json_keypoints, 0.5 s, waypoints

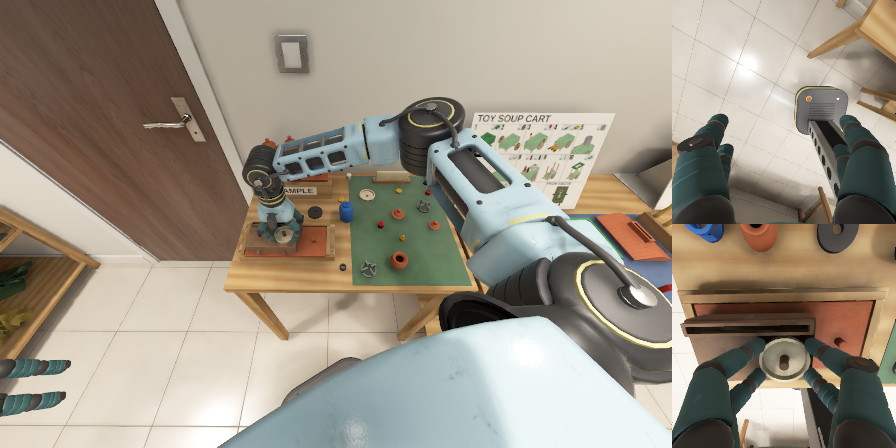R 498 -75 87, -1 0 -100, -48 -88 0, 39, tips 19 -27 131, 19 29 131, -19 29 131, -19 -28 131. L 291 331 258, 0 0 -100, 0 -100 0, 112, tips 19 66 131, 19 -66 131, -19 -66 131, -19 66 131. Base. Head -28 53. Camera 118 -34 592, 53 -29 -80, -47 -88 0
{"right": {"points": [498.9, -75.0, 206.8, 512.5, -48.9, 86.8, 483.9, -100.9, 86.9], "thumb": [18.9, -26.6, 131.0], "index": [18.6, 29.0, 131.2], "middle": [-18.6, 29.1, 131.3], "ring": [-18.6, -27.9, 131.2]}, "left": {"points": [291.2, 331.2, 378.2, 291.0, 265.2, 258.3, 291.0, 396.9, 258.2], "thumb": [18.6, 66.1, 131.0], "index": [18.6, -66.1, 131.0], "middle": [-18.6, -66.1, 131.0], "ring": [-18.6, 66.1, 131.0]}, "base": [0.0, 0.0, 0.000], "head": [-0.491, 0.919]}

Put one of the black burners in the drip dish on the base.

{"right": {"points": [475.4, -96.7, 241.9, 484.9, -64.2, 121.5, 454.3, -127.4, 122.5], "thumb": [18.9, -33.0, 131.0], "index": [18.6, 33.0, 131.1], "middle": [-18.6, 33.1, 131.2], "ring": [-18.6, -33.9, 131.2]}, "left": {"points": [291.5, 331.1, 378.2, 291.4, 265.3, 258.1, 291.3, 397.0, 258.2]}}
